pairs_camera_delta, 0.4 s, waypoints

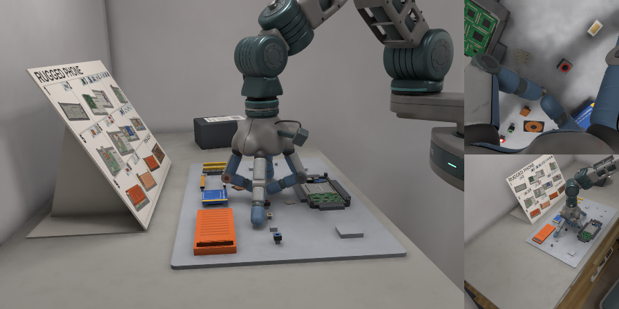R 60 85 811, 4 97 25, -99 0 16, 5, tips 0 -12 128, 124 0 138, 0 12 127, -124 0 138. Camera 286, -4 -97 -24

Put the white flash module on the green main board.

position x=+0 y=+0 z=+0 rotation rx=-0.1 ry=-0.2 rz=+0.0 grip=-5 thumb thumb_x=+0 thumb_y=+5 thumb_z=+0 index index_x=+0 index_y=+0 index_z=+0 middle middle_x=+0 middle_y=-5 middle_z=+1 ring ring_x=-1 ring_y=+0 ring_z=+0
